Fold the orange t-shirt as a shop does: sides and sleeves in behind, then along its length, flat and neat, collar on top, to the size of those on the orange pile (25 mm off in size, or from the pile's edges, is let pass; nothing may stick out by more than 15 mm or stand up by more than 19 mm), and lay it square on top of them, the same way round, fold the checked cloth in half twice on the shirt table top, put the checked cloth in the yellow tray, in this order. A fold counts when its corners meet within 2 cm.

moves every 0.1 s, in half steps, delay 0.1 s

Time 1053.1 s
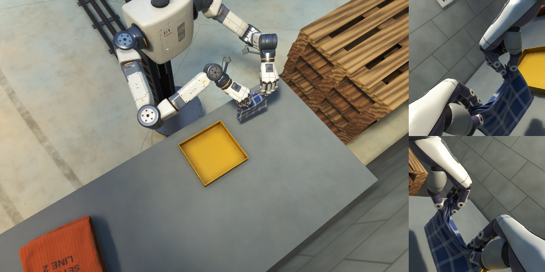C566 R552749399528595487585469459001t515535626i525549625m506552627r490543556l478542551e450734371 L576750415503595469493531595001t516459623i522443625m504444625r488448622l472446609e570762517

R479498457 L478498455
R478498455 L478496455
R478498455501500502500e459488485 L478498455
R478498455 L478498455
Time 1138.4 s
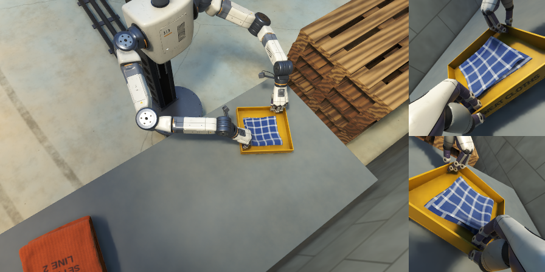C566 R554788370501600500600499503000t515539624i522552624m505552626r488553622l473553610e447741372 L600789417500600500496500600000t516460625i521446626m504446625r487446622l472447610e580746521

R533498525499512498500e533494508 L548498514499506498500
R531498526499512498500 L547498512500506500500i501518492
R530498524499512498500 L544498511500506500500
R529498522500510500500l502494498 L541498511500506500500
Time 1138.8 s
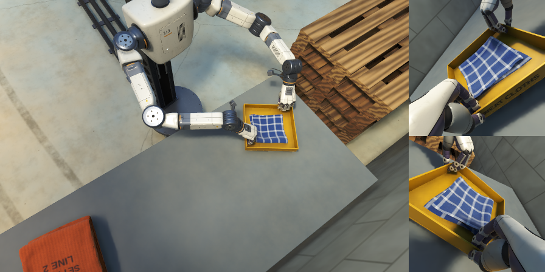C566 R561788376500600500600500496000t515539624i522552624m505552626r488553622l472553610e453740374 L609789420500600500502500600000t516460625i520447625m504447625r488446622l472448610e580745519

R529496522499510498500 L538498510499504498500i498515493r500504498l502504498
R528496523499510498500 L538498510499504498500
R527498521499510498500 L537498511499504498500i496514494
R525498518500510500500 L533498508498504501500
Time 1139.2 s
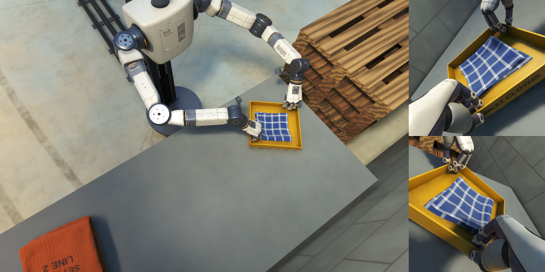C566 R567788380501600500600500492000t515539624i522552624m505552626r488553622l473553610e459740377 L617789422500600500507500600000t517460625i525448625m504447625r487447622l473448610e580744516

R524498516500510500500 L530500508500504500500
R522500517499510498500 L530500508500504500500t502465482i497515493
R519502517499508498500 L527502507499504498500
R518506515499508498500i499490496l503493497 L525506506
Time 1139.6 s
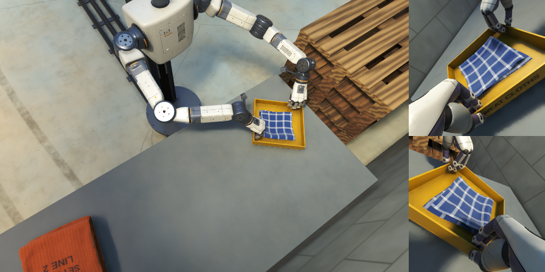C566 R571789384501600500599500487000t515539624i522552624m505552626r488553622l473553610e464740380 L624790424499600500512500599000t516460625i522447626m504447625r487447622l472448610e581742513

R516508511 L522508506499502498500
R513510511500508500500 L519510505
R510512508 L514512504500500500500
R509512507 L511510503500500500500
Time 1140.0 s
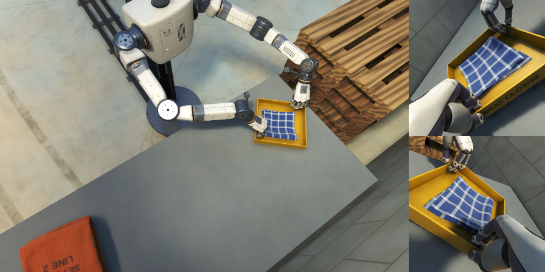C566 R575791386500600500599500484000t515539624i522552625m505552626r488553622l473552610e468741383 L628792425500600500514500599000t516460625i521447625m504447625r487447622l472447610e580742509

R506510503499504498500 L508508502
R504508502 L505508501
R501506502 L503506501
R501504502 L501504502
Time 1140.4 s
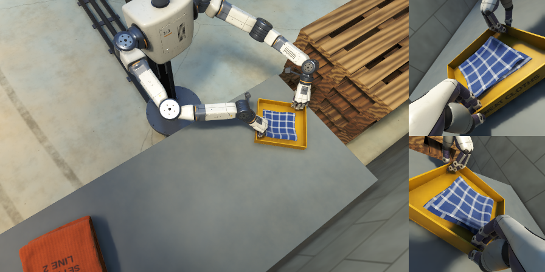C566 R576793387500600500599500483000t515539624i522552625m505552626r488553622l473552610e469742385 L629794425500600500515500599000t516460625i521447625m504447625r487447622l472448610e580742506

hold
L500500500
hold
hold
Rt503533483i498491496l503494497
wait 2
R499496498
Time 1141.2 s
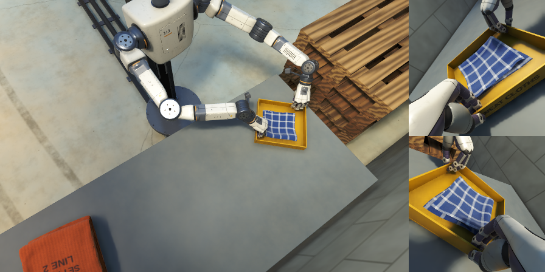C566 R576794387500600500599500483000t515539624i521552625m505552626r488553622l473553609e469742385 L629795425500600500515500599000t516460625i521447625m504447625r487447622l472448610e579742506

Rl502495498
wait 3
R498500501
L500500500500500500500
R498502501
R498504501 L502502499
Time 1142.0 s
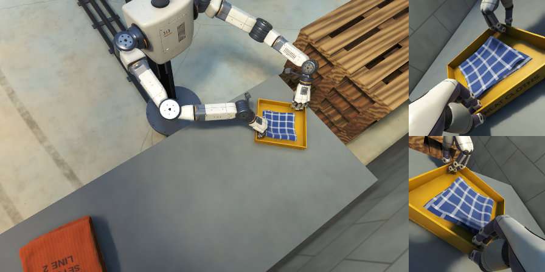C566 R576794387501600500599500483000t515539624i521552625m505552626r488553622l473553609e469742385 L629795425500600500516500599000t516460625i521447625m504447625r487447622l472448610e579742506

R498506501 L502502499
R498508501 L502502499
R498506501 L502502499t501465482i499516492r501505498
R498504501
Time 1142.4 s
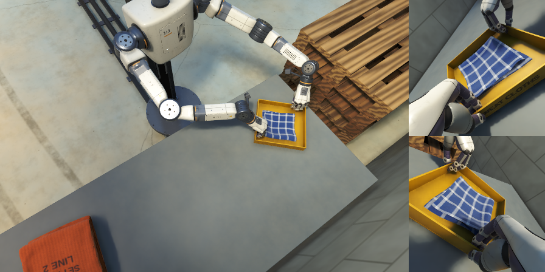C566 R576795387501600500599499483000t515539624i521552625m505552626r488553622l473553609e469743385 L630796425500600500516500599000t516460625i521447625m504447625r487447622l472448610e579742505

R498502501 L500500500
R498502501 L500500500500500500500i493513494m501508495
L500500500
hold
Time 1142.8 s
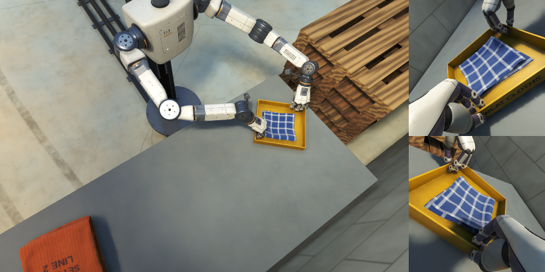C566 R575796388501600500599499483000t515539624i521552625m505552626r488553622l473552609e469744385 L630796425500600500516500599000t516461625i527448625m504447625r488447621l473448609e579742504

L500500500500498500500t502465482i496515493m500508496
hold
Rt504533483l501496498
R500502500501500502500t503530486i499492497r501495497 L503502501500500500500t503468485i499514494m500507497l503504498
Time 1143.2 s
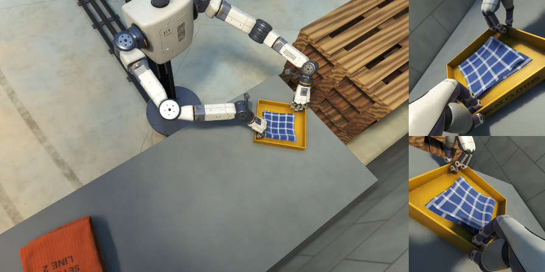C566 R575796388501600500599499483000t515539624i521552625m505552626r488553622l473552609e469744385 L629796425500600500517500599000t515460625i521447625m505447625r487447622l472448609e579742504

Rt501514495i500496499m500495498r500498499l500498499 Lt501485495i500506498m500503499r500502499l501502499
Rt500499500i500501500m500501500r500501500l500501500 Lt500501500i500499500m500499500r500499500l500499500
Rt500497500i500502500m500503500r500503500l500503500 Lt500503500i500497500m500497500r500497500l500497500
Rt500496500i500504500m500505500r500505500l500503500 Lt500504500i500495500m500495500r500496500l500496500
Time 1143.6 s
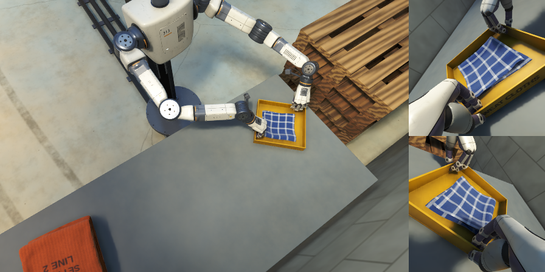C566 R575796388500600501599500484000t516538624i521553625m505553626r488553622l473552609e469743385 L630796425500600500518500598000t515461625i521446625m505446625r487446622l472447609e579741503

Rt500488500i500511500m500514500r500510499l500517500 L500502500t499513499i500487500m500488500r500489500l500484500
Rt500488500i500515500m500513499r500514500l500514500 Lt500513499i500486500m500487500r500487500l500487500
R500498500t500491500i500511501m499510500r500509500l500510500 Lt500510499i500490500m500491500r500491500l499488500
Rm499504500r500506501l500505500 Lt500504500r500495500l500494500
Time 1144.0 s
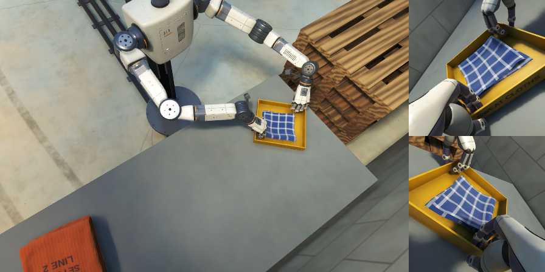C566 R575797388500600500599500483020t515528625i521563625m505565626r488563621l473566609e469744385 L630796425500600500517500599021t515471625i521435625m505436625r487437622l472435610e579742504

Ri500501500m499501500 Lm499499500r500498500
hold
Lt500499500
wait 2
R500496500e500490496 L500494500
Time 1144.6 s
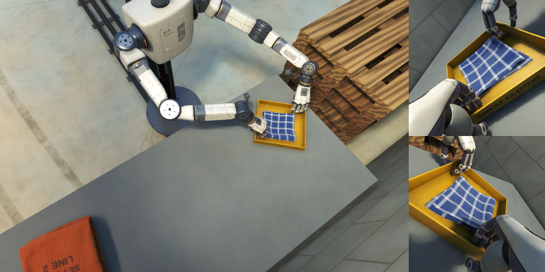C566 R575796388500600500599500483028t516525625i521568625m504568625r488569622l473570609e469744385 L630796425500600500517500599029t515475625i521431625m504432625r487431622l472429610e579742504

R500490500 L500490500
R500484500 L500484500
R500480500500498500500 L500480500
R500474500 L500472500
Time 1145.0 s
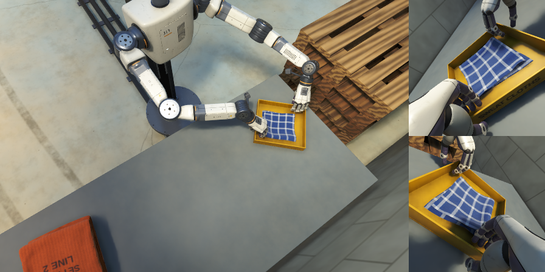C566 R575795388500600500599500483028t516525625i521568625m504568625r488569622l473570609e469742385 L630795425500600500517500599028t515475625i521431625m504432625r487431622l472429610e579741504

R500468500 L500468500
R501466502 L500466500e508482509
R500464500 L500466500
R500466500498500501500 L500466500
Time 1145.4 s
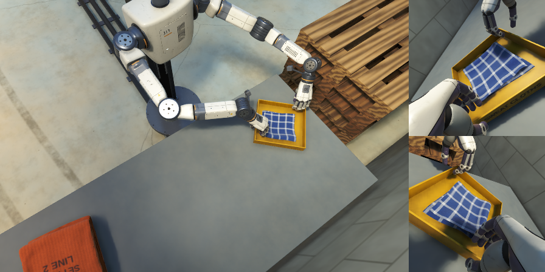C566 R575789388500600500599500484028t515525625i521568625m504568625r488569622l473570609e469739383 L630789425500600500517500599028t515475625i521431625m504432625r487431622l472429610e580739506

R500468500 L499468498
R500472500 L500470500500498500500
R500476500 L500474500
R500480500 L500480500
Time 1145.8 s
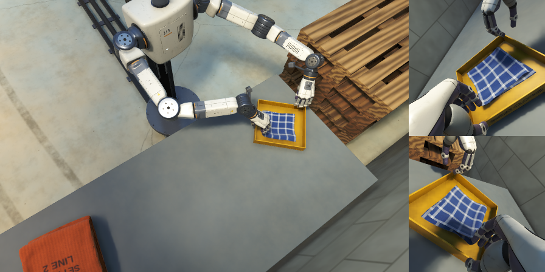C566 R575782388500600499599500484028t516525625i521568625m504568625r488569622l473570609e469736382 L630782424500600500516500599028t515475625i521431625m504431625r487431622l472429610e582736507

R501486502 L500486500
R502494499
hold
R500500500
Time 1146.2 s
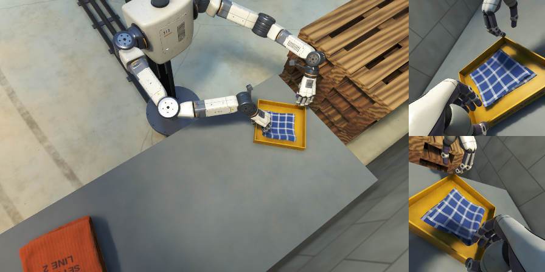C566 R575779388500600499599500484028t516525625i521568625m504568625r488569622l473570609e469735382 L630779425500600500516500599028t515475625i521431625m504432625r487431622l472429610e582735507

hold
hold
R500500500
R500498500t499495500i500506500m500506500r500506500l500506500 L500500500t500506500i500495500m500494500r500494500l500494500
R492492498501500497500t499483500i500518500m500516500r500518500l500518500 L495494503498498501500t500518500i500483500m500484500r500484500l500483500
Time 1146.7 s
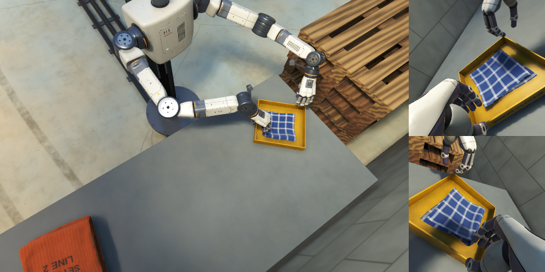C566 R575779388500600499599500484028t515525625i521568625m504568625r488569622l473571609e469735382 L630779425500600500516500599028t515475625i521431625m504431625r487431622l472429610e582735507

R480486498500502496500t500471500i500529500m500523501r500529500l499524497 L486486508496496500500t500529500i500472500m500476501r500474500l499477497
R466476494498506492500t500468499i500528500m500528501r500526500l499524494 L479474515493492500500t500532498i499472499m500470500r501473501l500478495
R458468495498508489500m500524500r500518499l500515494 L470466520489490502500i499482500m500477500r501480500l501485494
R444460491498510489500i500507499r500510499l500509496 L461462525487486501500m500486499l501490495
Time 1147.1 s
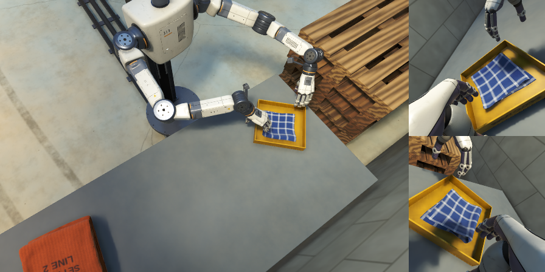C566 R571775387504600499598496481089t515493625i521600626m504596627r488598622l472597606e465735379 L627775426500600497512503599088t515505624i521402625m504403626r488403623l472404606e583736513

R431458490497512488500i500504499r500507499l500505497e425494460 L451458527485482502500i500495499r500493499l500494497
R424460489497512488500m500502499e420496463 L446460527485480502500
R422466490497514488500r500502500e419498469 L443466525487480501500
R419474490496514489500 L440474524486478499500
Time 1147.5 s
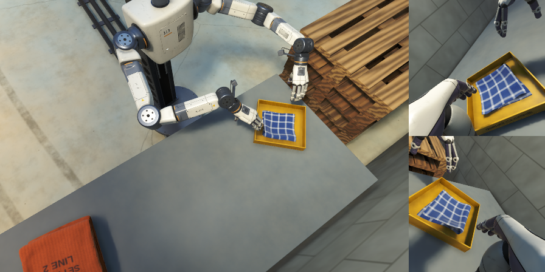C566 R557767385513599496595486474096t515488623i521604625m504606625r487606621l473602604e450735371 L617767431501599486499514599096t515512623i521395624m504394625r488394622l472396603e583738531

R417480489496516489500 L438480521486478499500e490488578
R417486489497516490500 L435484520486476499500
R417488489498516492500 L436488517487476498500
R415490490498516492500 L434490518487476498500
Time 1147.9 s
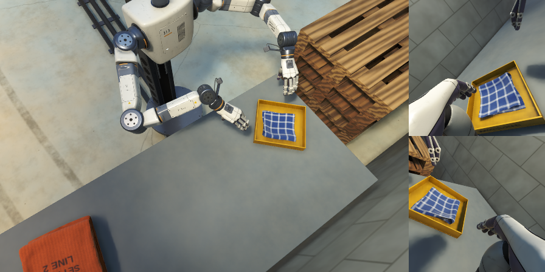C566 R541763382521597491590478463096t515488623i521605625m504606625r487607622l473601604e433736367 L604763435506597477484523596096t515512623i521395624m504394625r488393622l472396602e581736546

R418492491497516490500 L436490517488476500500
R425494491496514493500 L442492516488478500500
R439494492497510495500 L453494511491482501500
R455496494498508497500 L466496509493488500500
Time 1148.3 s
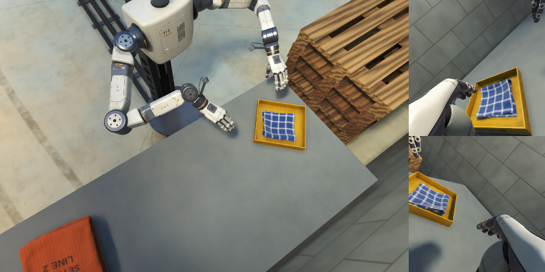C566 R525761380526596486584471455096t515488623i521605625m504606625r487607622l473601604e417737366 L592761438511595470469532590096t515512623i521395624m504394625r488393622l472396602e578735555

R469496495498506497500 L478496506496492500500
R483498499499504498500e484492500 L489498504497494499500
hold
hold
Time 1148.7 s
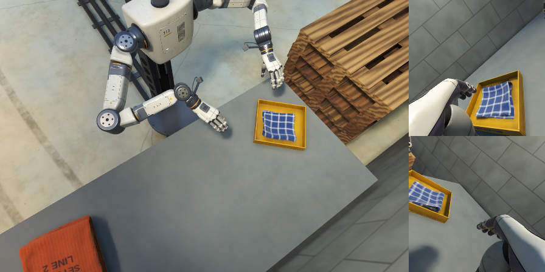C566 R519760379527595484582469452096t515488623i521605625m504606625r487607622l473601604e410736367 L588760439513594468464535587096t515512623i521395624m504394625r488393622l472396602e577736558

hold
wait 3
R502502499
hold
hold
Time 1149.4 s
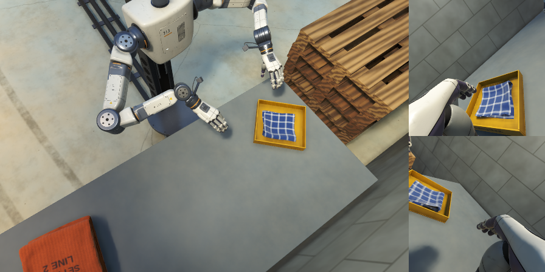C566 R519760379527595484582469452096t515488623i521605625m504606625r487607622l473602604e410736366 L588760439513594468464535587096t515512623i521395624m504394625r488393622l472396602e577736558

hold
hold
hold
hold
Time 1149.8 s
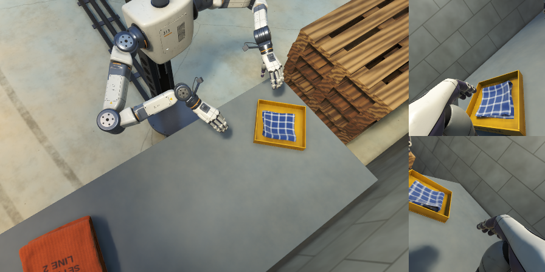C566 R519761379527595484582469452096t515488623i521605625m504606625r487607622l473602604e410736366 L588760439513594468464535587096t515512623i521395624m504394625r488393622l472396602e577736558

hold
hold
hold
hold
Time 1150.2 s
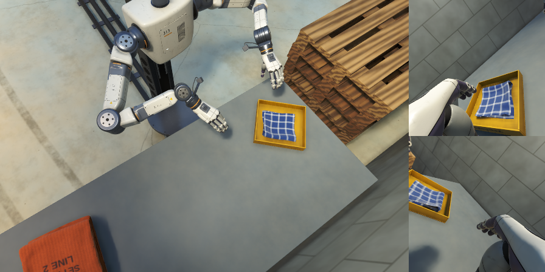C566 R519761379527595484582469452096t515488623i521605625m504606625r487607622l473602603e410736367 L588760439513594468464535587096t515512623i521395624m504394625r488393622l472396602e577736558

hold
hold
hold
hold
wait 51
done
